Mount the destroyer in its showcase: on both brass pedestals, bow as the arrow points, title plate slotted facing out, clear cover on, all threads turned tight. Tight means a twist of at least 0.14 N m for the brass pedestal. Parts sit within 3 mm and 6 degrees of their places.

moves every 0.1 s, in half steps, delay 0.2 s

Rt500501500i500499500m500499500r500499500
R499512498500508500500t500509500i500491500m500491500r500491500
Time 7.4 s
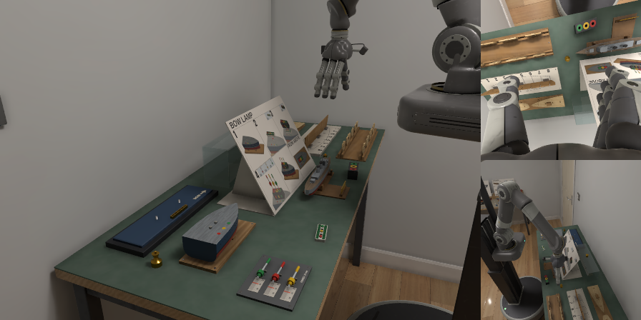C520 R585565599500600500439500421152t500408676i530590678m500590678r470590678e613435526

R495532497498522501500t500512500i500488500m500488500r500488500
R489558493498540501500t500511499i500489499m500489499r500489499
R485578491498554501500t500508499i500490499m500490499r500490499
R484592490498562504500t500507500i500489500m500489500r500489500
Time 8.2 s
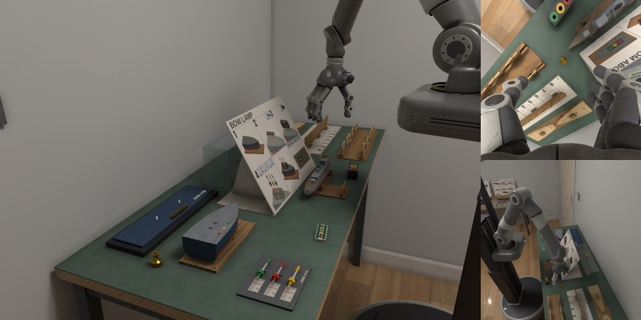C520 R580593596497600499403497477115t500427676i530565678m500565678r470565678e598446539

R492592494501564504500t500508499i500488500m500488500r500488500e464552542
R495576497501552504500t500509499i500488500m500488500r500488500e478544536
R499554498503538503500t500510500i500488500m500488500r500488500e487532529
R499530498503522503500t500511500i500488500m500488500r500488500e495516517
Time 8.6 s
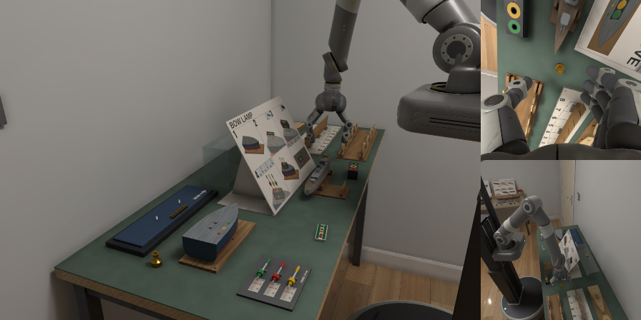C520 R578614595495600501403495524092t500435676i530551678m500551678r470551678e589458547

R499512498t500511500i500488500m500488500r500488500
R500502500t500511500i500488500m500488500r500488500
Rt500512500i500489500m500489500r500489500
Rt500512500i500495500m500495500r500495500
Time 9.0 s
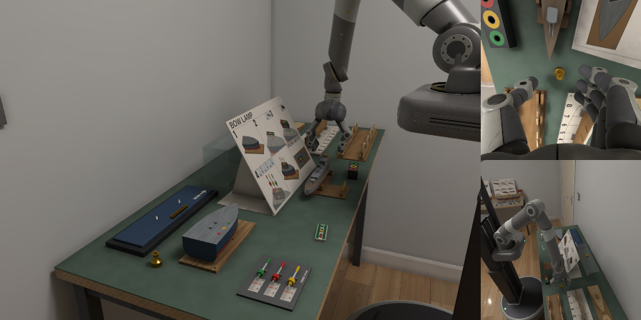C520 R578618595494600502406493534066t500447676i530537678m500537678r470537678e588460549

Rt500512500i500495500m500495500r500495500
Rt500512500
Rt500512500i500498500m500498500r500498500
Rt500503499i500497499m500497499r500497499
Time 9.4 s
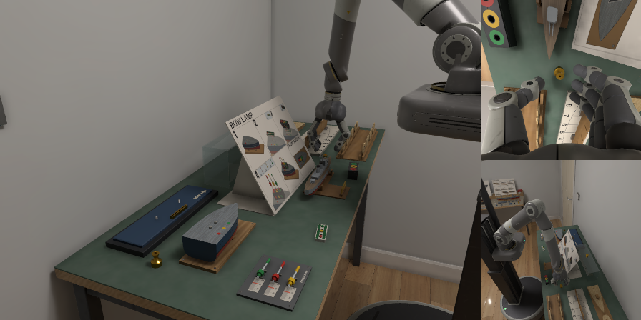C520 R578618595493600502406493534046t500460676i530529678m500529678r470529678e589460549

Rt500502500i500499500m500499500r500499500
R500502500t500503500i500499500m500499500r500499500
R499518498t500510498i500496499m500496499r500496499
R499538498t500501500i500501500m500501500r500501500
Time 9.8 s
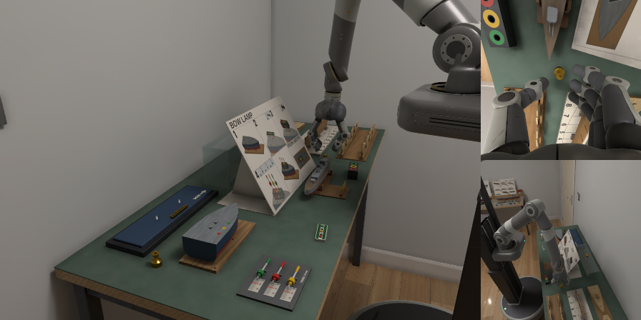C520 R578618595493600502406493534039t500465676i530528678m500528678r470528678e589460550

R499548498t500505499i500498500m500498500r500498500
R500544500t500499501i500503501m500503501r500503501
R500526500
R500508500
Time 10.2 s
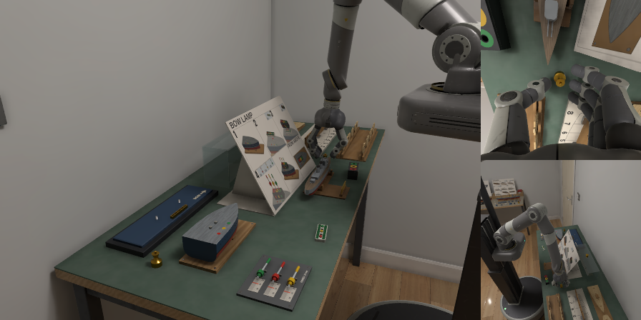C520 R578627594494600502406493534033t500470675i530527678m500527678r470527678e588467556

Ri500501500m500501500r500501500
hold
Rt500503500i500496500m500496500r500496500
Rt500505500i500495500m500495500r500495500
Ri500495500m500495500r500495500
Rt500505500i500495500m500495500r500495500
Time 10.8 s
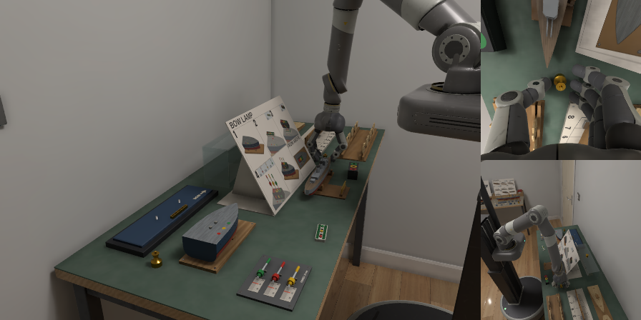C520 R578628594493600502406493534033t500470676i530527678m500527678r470527678e588467556

Rt500505500i500495500m500495500r500495500
Ri500495500m500495500r500495500
Rt500505500i500495500m500495500r500495500
Rt500504500i500495500m500495500r500495500
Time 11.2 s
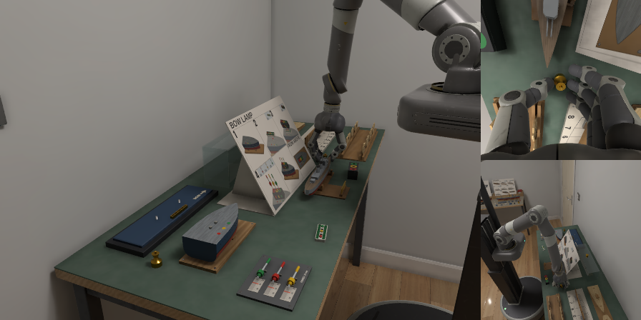C520 R578628594493600502406493534022t500476676i530521678m500521678r470521678e588467556

Rt500504500i500495500m500495500r500495500
Rt500504500i500495500m500495500r500495500
Rt500504500
Rt500502500i500499500m500499500r500499500
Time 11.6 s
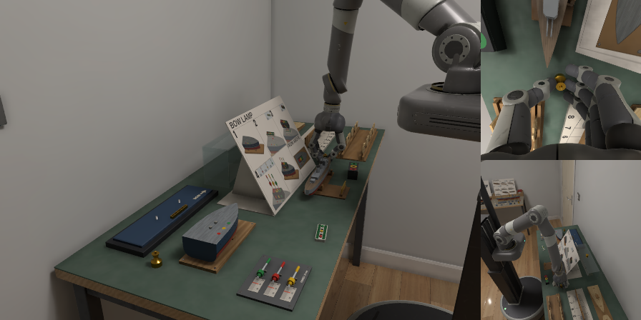C520 R578628594493600502406493534012t500480676i530515678m500515678r470515678e588467556

Rt500506497i500497498m500496498r500497498
Rt500512494i500494497m500492496r500494497
R500498500500498500500t500514494i500494497m500491496r500494497
R500480500500490500500t500512495
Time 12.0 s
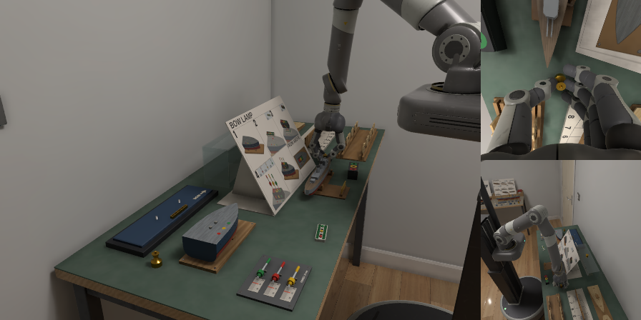C520 R578628594493600502406493534008t500483675i530511677m500515678r470511677e588467556

R500458500500480500500i500497499m500489496r500497499
R500434500500458500500m500487496
R500414497500436500500t500509497
R503400497500422500500t500508497
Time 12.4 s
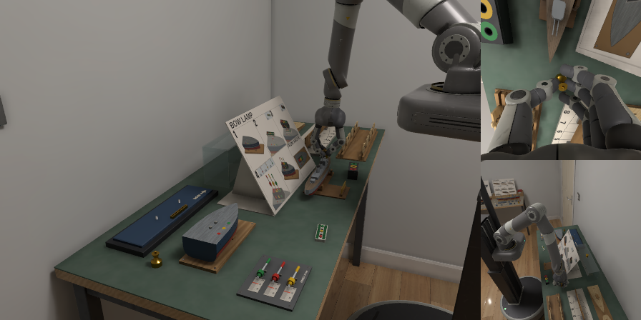C520 R578620594493600501402493516007t500486674i530506675m500516678r470506675e591461552

R505394496500416500500e545434451
R508392491499414498500i500500501r500500501e548438448
R510396484499416498500t500506498i500501501m500488496r500501501e555442447
R523416471499420498500e553452451
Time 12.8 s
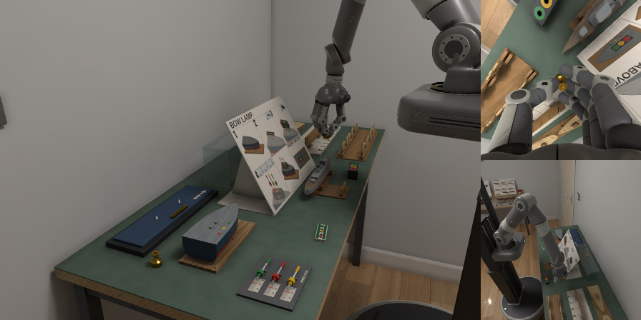C520 R579597593493600498411493456007t500486674i530506675m500516679r470506675e602446542

R532444461499428498500t500505499m500490497
R525484467497444500500i500501501m500491497r500501501
R512518483498460501500t500504499
R503524495500478500500t500503499i500502501r500502501
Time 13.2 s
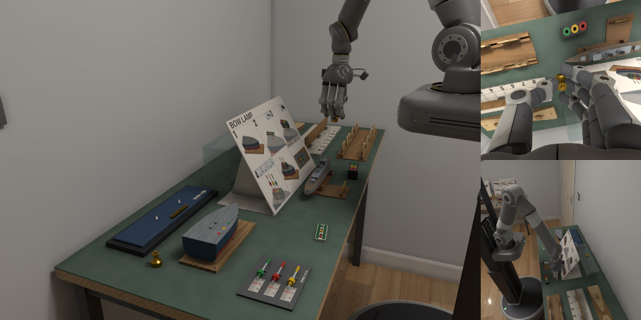C520 R584584586496600495445493416007t500485675i530506676m500516679r470507676e612438534

Rt500502499m500492497
Rt500501500i500502501m500493498r500502501
Rt500501500i500502501r500502501
hold
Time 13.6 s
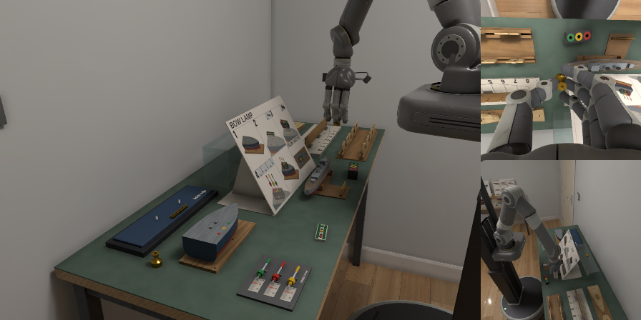C520 R585587585496600494454493411008t500484676i530508677m500515679r470508677e612439536

Rt500501499m500494498 B500500504
Ri500501500m500495498r500501500 B500500512
Rt500501499i500502500 B500500523
R499500498i500501500 B500500532
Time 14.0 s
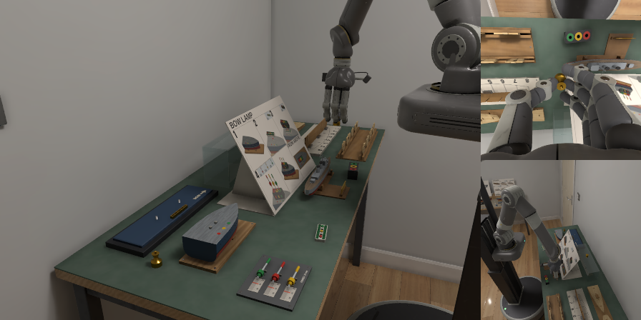C520 R583587584496600494455493411009t500483676i530509677m500515679r470510677e611439535

Rt500504499m500495498 B500500540
R499500498t500506498i500498500m500494498r500499500 B500500548
B500500556
R499500498500498500500m500493497 B500500562
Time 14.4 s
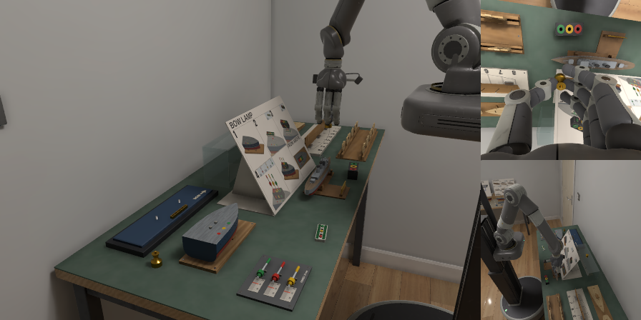C520 R572587576497600494466493406008t500483676i530510677m500514679r470510677e605439530

B500500567
R500498500t500504499m500494498 B500500572
Rt500503499i500501500 B500500576
B500500578
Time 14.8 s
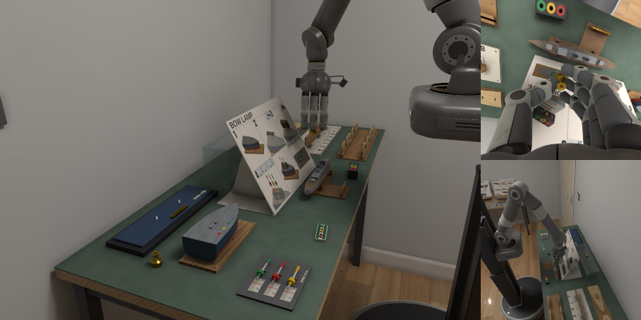C520 R554588558498600493487493401008t500483676i530509677m500515679r470509677e596439520

R499500498t500502499r500501500 B500500579
B500500579
Rm500495498 B500500579
Rt500503499m500494498 B500500577
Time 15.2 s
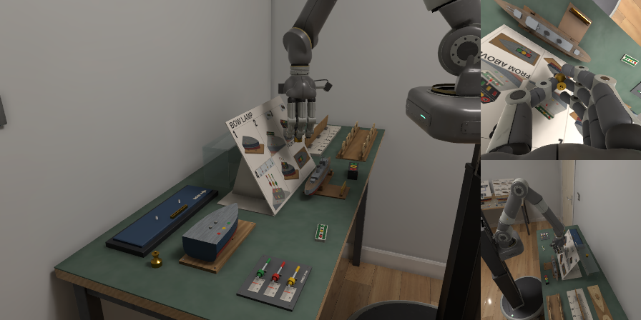C520 R539588533500600493511493401008t500483676i530510677m500514679r470510677e589439506

Rt500504499 B500500573
Rr500499500 B500500568
B500500563
B500500557
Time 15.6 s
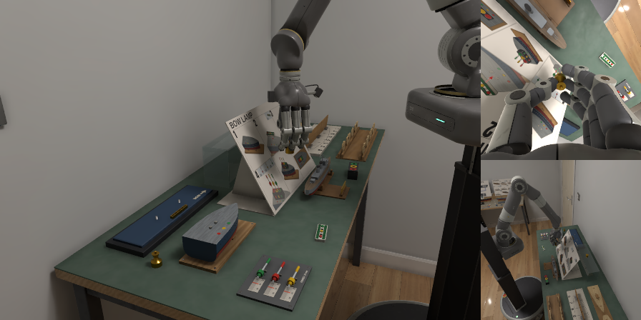C520 R531588507502600493533493406008t500483676i530510677m500514679r470510677e586439492

R500498502 B500500550
Rt500503499r500501500 B500500542
Rt500502499m500495498 B500500534
B500500525
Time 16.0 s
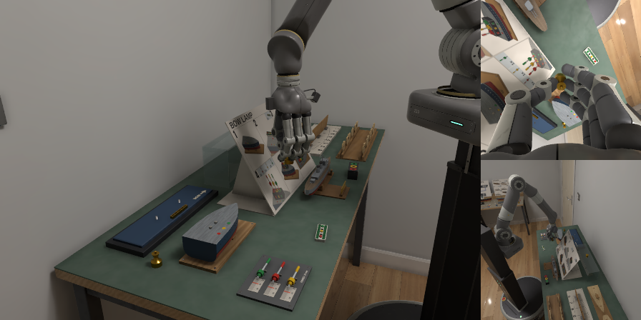C520 R529587488503600494547493412008t500483676i530510677m500514679r470509677e585439482

R501500503 B500500515
Rm500494498 B501500506
Rt500503499 B510500500
Rt500504499r500499500 B525500499
